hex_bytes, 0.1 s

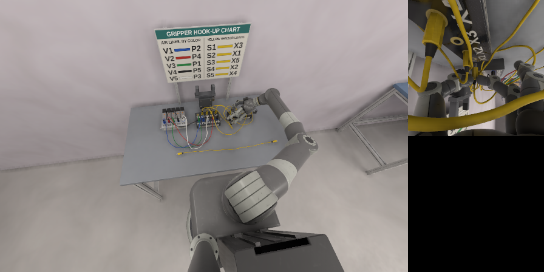R 205 836 719, -77 63 12, -18 -2 -98, 5, tips 0 -17 159, 30 91 178, 0 11 161, -30 94 177. Base. Camera 1763, 0 86 52, 100 0 0

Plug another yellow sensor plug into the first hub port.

81F7F980E80F7CB7DBFFF800800800800800800800800800800800800800800800
